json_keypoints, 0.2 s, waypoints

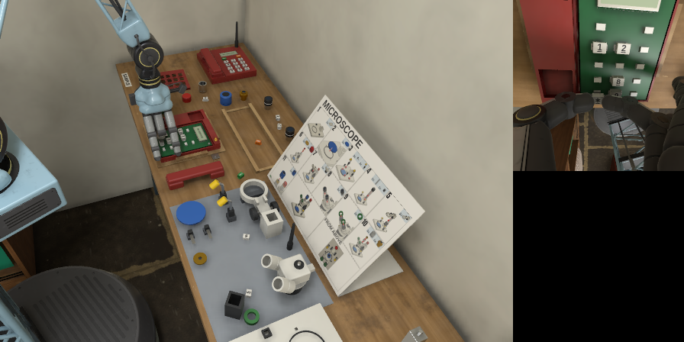R 542 81 48, -3 -5 -100, -38 -92 6, 9, tips 0 -18 158, 30 110 168, 0 15 160, -30 116 164. Base. Camera 21 -802 933, 51 46 -72, 70 -71 5
{"arm": {"points": [545.6, 87.7, 167.5, 548.0, 94.9, 46.9, 536.8, 67.8, 48.6], "thumb": [0.0, -18.2, 158.3], "index": [30.3, 109.9, 168.0], "middle": [0.0, 14.5, 160.3], "ring": [-30.3, 116.0, 164.5]}, "base": [0.0, 0.0, 0.000]}

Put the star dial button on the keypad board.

{"arm": {"points": [547.4, 86.9, 162.4, 548.0, 89.8, 42.0, 540.5, 71.3, 43.2], "thumb": [0.0, -15.3, 157.1], "index": [30.3, 107.9, 169.0], "middle": [0.0, 10.8, 158.4], "ring": [-30.3, 115.5, 164.1]}}
